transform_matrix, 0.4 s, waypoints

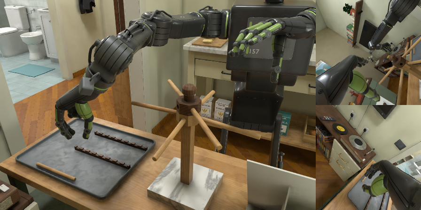R 651 -445 1068, -1 -2 -100, 10 -99 2, 24, tips 15 27 125, 24 66 126, 7 67 125, -10 40 66, -21 39 59. L 515 -57 1224, 55 -34 -76, -30 77 -56, 96, tips 15 12 123, 21 -106 124, 4 -106 125, -13 -107 122, -28 -104 102. Base. Camera 1123 -86 1430, -84 -27 -46, -29 96 -3
right matrix: 0.995 0.099 -0.009 0.651 0.099 -0.995 -0.018 -0.445 -0.011 0.017 -1.000 1.068; gripper: 0.024; thumb: 0.015 0.027 0.125; index: 0.024 0.066 0.126; middle: 0.007 0.067 0.125; ring: -0.010 0.040 0.066; little: -0.021 0.039 0.059
left matrix: -0.779 -0.298 0.552 0.515 -0.536 0.773 -0.340 -0.057 -0.325 -0.560 -0.762 1.224; gripper: 0.096; thumb: 0.015 0.012 0.123; index: 0.021 -0.106 0.124; middle: 0.004 -0.106 0.125; ring: -0.013 -0.107 0.122; little: -0.028 -0.104 0.102
base: 0.000 0.000 0.000

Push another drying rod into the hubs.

right matrix: 0.975 0.221 -0.011 0.644 0.221 -0.975 -0.015 -0.460 -0.014 0.012 -1.000 1.061; gripper: 0.010; thumb: 0.015 0.035 0.125; index: 0.024 0.058 0.126; middle: 0.007 0.059 0.125
left matrix: -0.779 -0.299 0.552 0.515 -0.537 0.773 -0.339 -0.057 -0.325 -0.560 -0.762 1.224
